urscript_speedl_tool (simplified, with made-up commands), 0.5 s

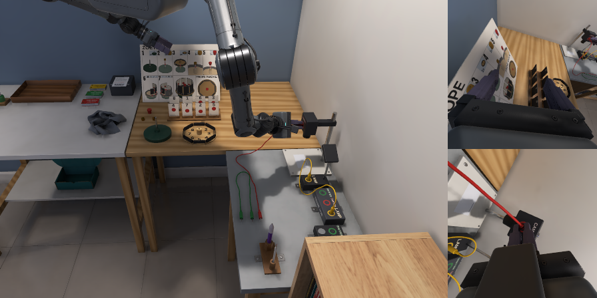R 298 693 1039, 77 35 54, -3 -82 57, 9. L -264 603 1572, 85 52 -3, 3 -10 -99, 94. Base. Camera 897, 1 62 79, 100 -2 0

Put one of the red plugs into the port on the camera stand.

right: speedl(in_tool([-0.008, 0.001, 0.008, 0.00, -0.02, 0.00]), a=5)
right: rq_move(254)
left: speedl(in_tool([0.000, 0.000, 0.000, 0.00, 0.00, 0.00]), a=5)
left: rq_move(0)
set_base([0.000, 0.001, 0.000])
